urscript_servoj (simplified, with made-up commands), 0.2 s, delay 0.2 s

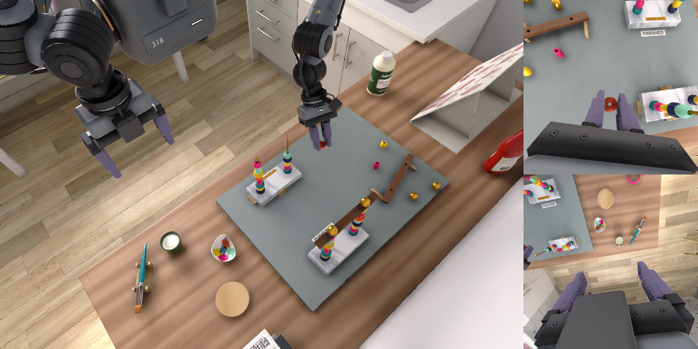R joints 148 -6 142 69 84 66 -128, 530 -313 432, 0 0 -100, 0 -100 0, 94. L joints 107 35 -118 109 -51 -17 -37, 564 131 100, 48 -15 -87, -29 -96 0, 24. Torso joints 650. Base. Camera 949 -357 894, -45 31 -84, 64 77 -6
right: servoj([2.5853, -0.1092, 2.4787, 1.2125, 1.4681, 1.1593, -2.2299])
right: rq_move(0)
left: servoj([1.8667, 0.6150, -2.0515, 1.9052, -0.8957, -0.2957, -0.6391])
left: rq_move(190)
set_torso([0.650])
set_base([0.000, 0.000, 0.0000])

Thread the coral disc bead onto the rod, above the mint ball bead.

right: servoj([2.5860, -0.1083, 2.4797, 1.2116, 1.4687, 1.1608, -2.2287])
left: servoj([2.0126, 0.5644, -1.9390, 1.9598, -1.0150, -0.1362, -0.5941])
left: rq_move(194)
